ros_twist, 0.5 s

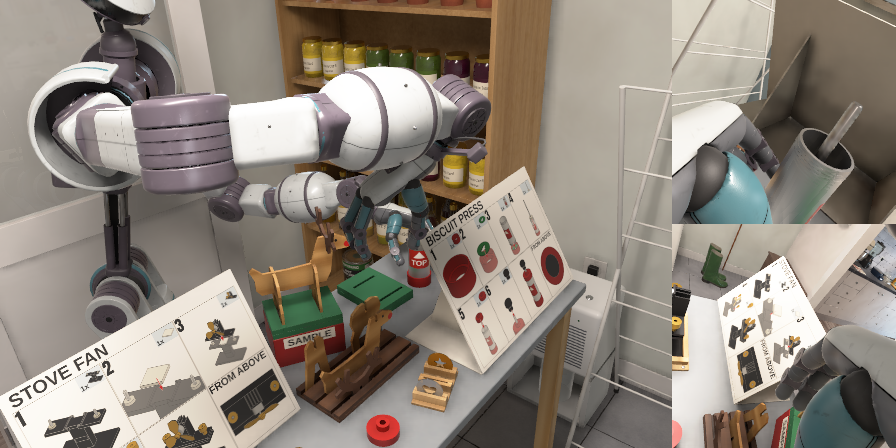R 510 -462 327, -3 2 -100, -100 -3 3, 66, tips 21 15 153, 34 101 154, 9 101 154. L 654 -111 69, -2 -84 -54, -100 2 0, 43, tips 21 -15 153, 21 -101 155, 9 -54 93. Base. Camera 333 -1318 840, 9 88 -47, 99 -15 -8

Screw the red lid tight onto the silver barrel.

right_twist: {linear: {x: -0.081, y: -0.187, z: -0.132}, angular: {x: -0.01, y: -0.03, z: 0.21}}
right_gripper: {position: 0.066}
right_thumb: {thumb_x: 0.000, thumb_y: 0.000, thumb_z: 0.000}
right_index: {index_x: 0.000, index_y: 0.000, index_z: 0.000}
right_middle: {middle_x: 0.000, middle_y: 0.000, middle_z: 0.000}
left_twist: {linear: {x: 0.000, y: 0.000, z: 0.000}, angular: {x: 0.00, y: 0.01, z: 0.01}}
left_gripper: {position: 0.043}
left_thumb: {thumb_x: 0.000, thumb_y: 0.000, thumb_z: 0.000}
left_index: {index_x: 0.000, index_y: 0.000, index_z: 0.000}
left_middle: {middle_x: 0.000, middle_y: 0.000, middle_z: 0.000}
cmd_vel: {linear: {x: 0.000, y: 0.000}, angular: {z: 0.000}}
